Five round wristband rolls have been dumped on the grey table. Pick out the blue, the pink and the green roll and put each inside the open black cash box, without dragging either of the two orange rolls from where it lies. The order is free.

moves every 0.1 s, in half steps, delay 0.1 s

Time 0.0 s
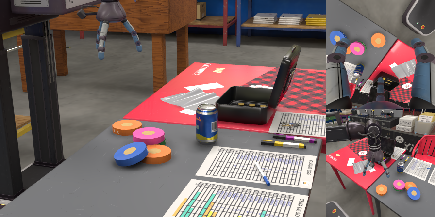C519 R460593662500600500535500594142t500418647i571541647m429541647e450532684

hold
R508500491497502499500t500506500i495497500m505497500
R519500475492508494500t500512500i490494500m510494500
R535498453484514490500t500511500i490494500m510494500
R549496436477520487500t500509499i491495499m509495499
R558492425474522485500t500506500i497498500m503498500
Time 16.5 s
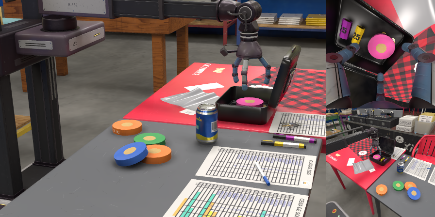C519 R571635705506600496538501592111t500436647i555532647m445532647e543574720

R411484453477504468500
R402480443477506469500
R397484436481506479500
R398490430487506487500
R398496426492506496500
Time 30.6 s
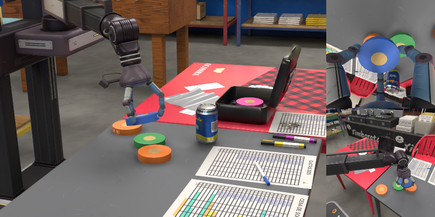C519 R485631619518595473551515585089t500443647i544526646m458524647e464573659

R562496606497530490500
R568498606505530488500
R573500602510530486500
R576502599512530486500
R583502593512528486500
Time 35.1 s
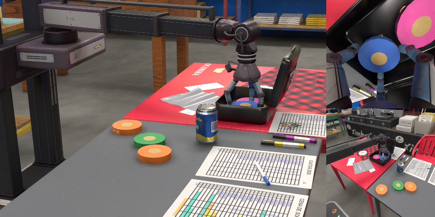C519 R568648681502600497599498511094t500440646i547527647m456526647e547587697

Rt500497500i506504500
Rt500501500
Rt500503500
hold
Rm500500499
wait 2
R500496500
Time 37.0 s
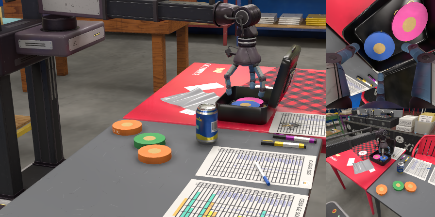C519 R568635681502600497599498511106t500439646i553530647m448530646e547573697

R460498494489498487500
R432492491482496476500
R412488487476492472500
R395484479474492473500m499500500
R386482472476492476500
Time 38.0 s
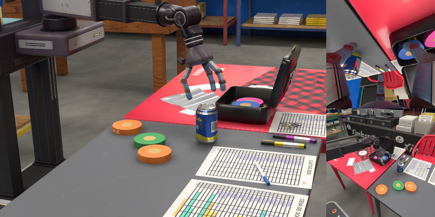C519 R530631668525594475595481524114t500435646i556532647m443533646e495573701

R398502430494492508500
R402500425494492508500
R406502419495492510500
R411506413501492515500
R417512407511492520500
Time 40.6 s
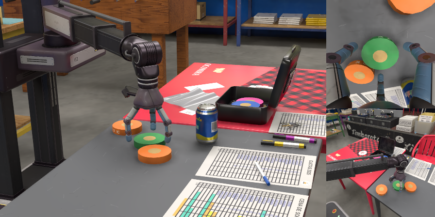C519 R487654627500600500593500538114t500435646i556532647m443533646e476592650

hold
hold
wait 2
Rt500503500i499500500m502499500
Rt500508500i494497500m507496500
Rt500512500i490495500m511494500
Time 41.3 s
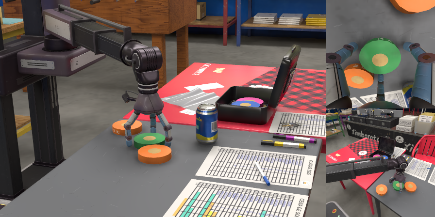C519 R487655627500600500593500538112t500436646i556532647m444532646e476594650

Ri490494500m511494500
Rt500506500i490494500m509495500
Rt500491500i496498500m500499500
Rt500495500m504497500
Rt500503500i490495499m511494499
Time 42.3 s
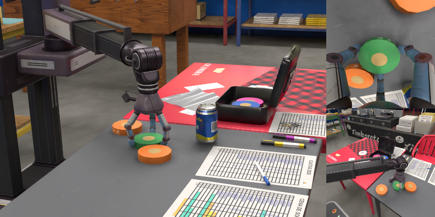C519 R487655627500600500593500538089t500443647i544525647m456525646e476594650

Ri484492498m516491498
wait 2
R500496500
R500484500e498484501
R500468500e498468501
R500450500e498456501
R500436500e498448501
R500434500e498446501
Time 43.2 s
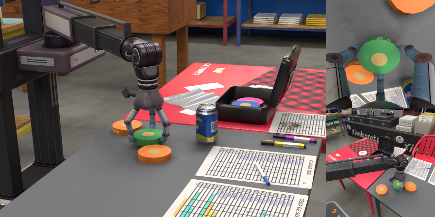C519 R487651627500600500593500538089t500443647i544525647m456525646e476589650

R500432500e498448501
R500434500e498448501
R500440500e498448501
R500454500e498456501
hold
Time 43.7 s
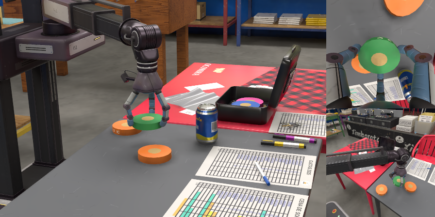C519 R487638627500600500593500538089t500443647i544525647m456525646e476577650

hold
hold
hold
hold
R511500513492498496500
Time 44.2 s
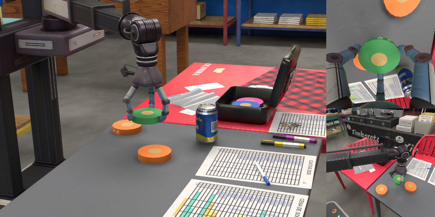C519 R487635627500600500593500538089t500443647i544525647m456525646e476573650

R519498527485496492500
R534494546477494487500
R542490558469492483500
R554486571466488479500
R564484580468486479500
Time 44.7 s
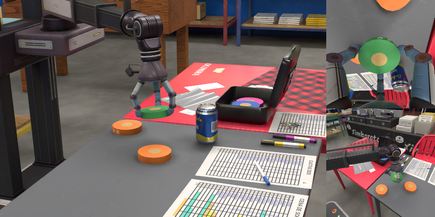C519 R494634635509598485591498542089t500443647i544525647m456525646e476573663

R572484586475486483500
R576488587486484488500i483493498m515490498
R581494589492484494500
R583498589497484499500
R585500588500484500500
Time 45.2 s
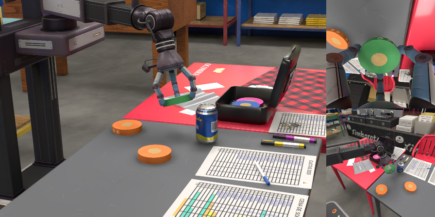C519 R511631655521594472585497553089t500443647i544525647m456524647e482573690

R585500586502484499500
R586500584502484499500
R586500584502484499500
R588500583501482497500i485491498m517491498
R590500582501482497500
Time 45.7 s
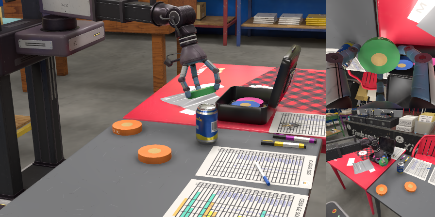C519 R533631676525594476577496564089t500443647i543525647m456524647e500573708

R591500580502484499500
R591502580503484501500
R592508577507484508500
R591512574514484517500
R586516565519486525500
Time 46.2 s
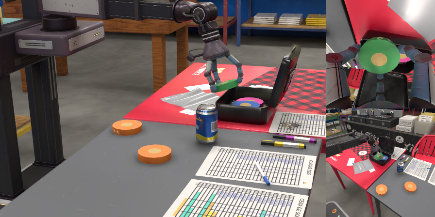C519 R554632694523596483568496573089t500443647i544525647m456524647e520573719

R577516557520488529500
R563512547520490529500
R552506536517492526500
R538504526513494521500
R525500517509496514500
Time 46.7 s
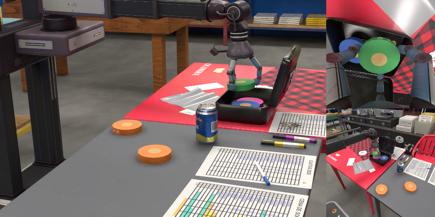C519 R568635705503600498563500578089t500443647i544525647m456524647e545573719

R513500508
R506500504503498503500
hold
hold
hold
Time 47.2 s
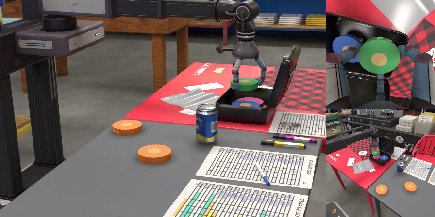C519 R570635707500600500561500579089t500443647i544525647m456524647e548573719

hold
R500510500e498510501
R500526500e498528501
R500546500e498542501
R500556500e498550501
R500558500e498554501
R500552500e498552501
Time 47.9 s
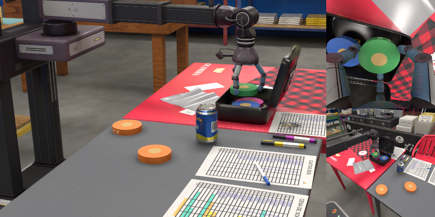C519 R570643706500600500561500579089t500443647i544525647m456524647e548582719

R500538500e498538501
hold
hold
hold
hold
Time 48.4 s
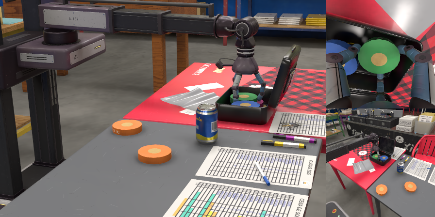C519 R570649706500600500561500579089t500443647i544525647m456524647e548587719

hold
Rt500506500i491495499m509495499
Rt500501500i499500500m501500500
Rt500499500i501500500m499500500
Rt500498500i501501500m499501500
Rt500498500i502501500m499501500
Rt500498500i502501500m498501500
Rt500495500i507504500m492505500
Rt500497500m493505500
Rt500501500
hold
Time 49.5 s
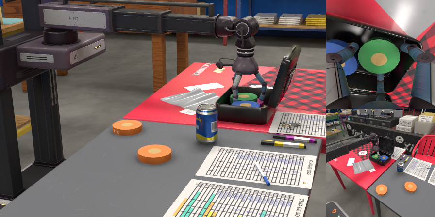C519 R570649706500600500561500579106t500438647i552530647m447530647e548587719

Rt500502500
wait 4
R500492500e498492501
R500478500e498478501
R500460500e498462501
R500444500e498452501
R500432500e498446501
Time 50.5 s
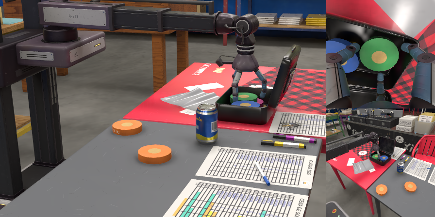C519 R570644706500600500561500579106t500439647i553530647m447530647e548581719

R500434500e498446501
R500434500e498448501
R500436500e498448501
R500436500e498448501
R500444500e498448501
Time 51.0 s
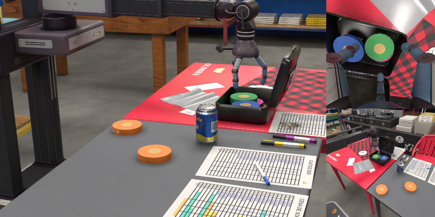C519 R570631706500600500561500579106t500439647i553530647m447530647e548569719

R500458500e498458501
hold
hold
hold
hold
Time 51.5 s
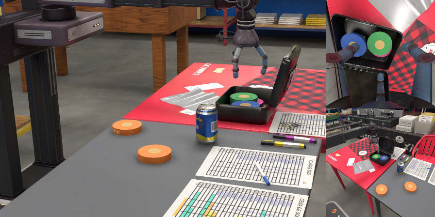C519 R570625706500600500561500579106t500439647i553530647m447530647e548563719

hold
R487500506496500495500t500495500i504503500m496502500
R473498515495500491500t500490500i509506500m491505500
R454498526491500486500t500485500i513508500m487508500
R443496533490500482500t500484500i515509500m486509500
R436496535489500480500
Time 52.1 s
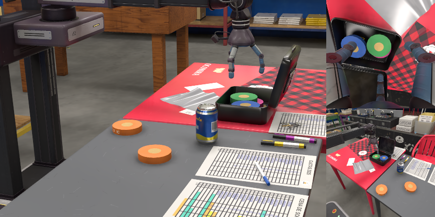C519 R565625709506600497561499579131t500426647i563537647m436537647e537563725

R435492538489500480500t500494500
R434492536489500480500t500499500
R436490535489500480500
R443490531489500480500
R452490528491500484500
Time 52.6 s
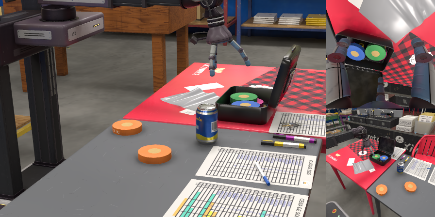C519 R552623717520597489561497579142t500418647i571541647m429541647e518563736

R465492522492500490500
R475494514496500493500
R487496506
R494498502499500498500
hold
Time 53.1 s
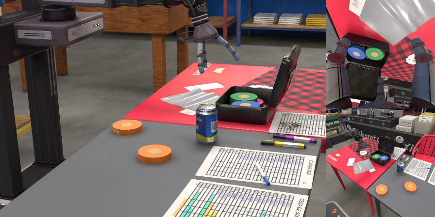C519 R544621721528594484561495579142t500418647i571541647m429541647e505563744

hold
hold
hold
hold
hold
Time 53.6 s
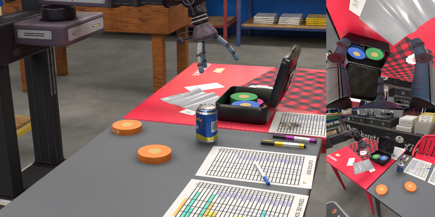C519 R544621721529594484561495579142t500418647i571541647m429541647e505563744

hold
hold
hold
hold
hold
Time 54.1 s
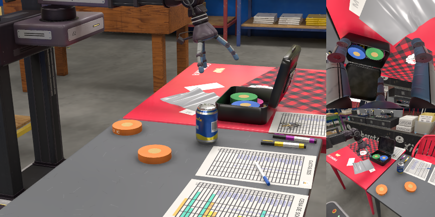C519 R544621721529594484561495579142t500418647i571541647m429541647e505563744

done
